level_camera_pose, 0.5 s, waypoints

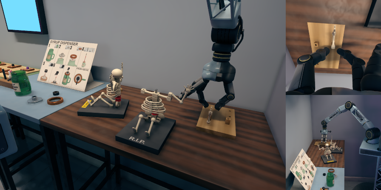R 290 288 625, 1 100 1, -91 0 42, 22, tips 0 -24 176, 30 124 157, 0 21 178, -30 124 157. Camera 380, 1 38 92, 100 -3 0
R572572406501600501409500542022t500500500i500500500m500500500r500500500

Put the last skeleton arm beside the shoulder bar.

R573579407501600500410500543028t500497500i500499500m500503500
